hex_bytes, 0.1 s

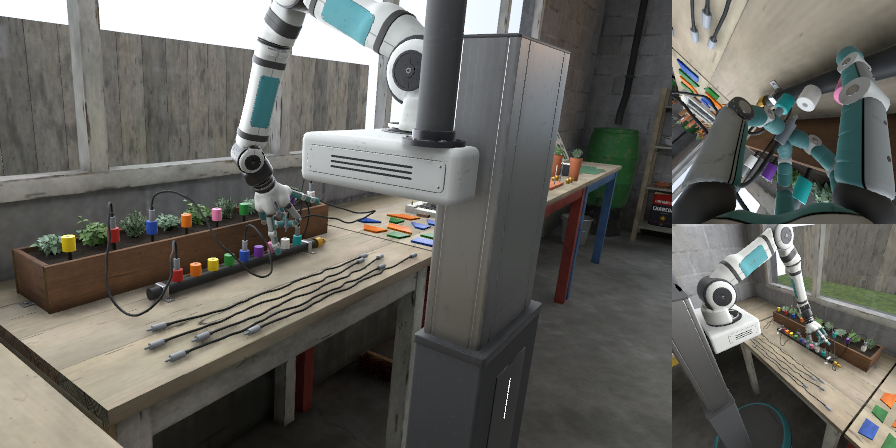R -114 361 1339, 38 80 47, -79 1 62, 9, tips 0 -13 132, 89 -29 145, 7 11 132, -7 11 132, -100 -32 140. Base. Camera 455, 1 25 97, 100 -5 0

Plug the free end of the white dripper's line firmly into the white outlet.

8097FF804800800800FFF800800800800800800800800800800800800800800800800800800
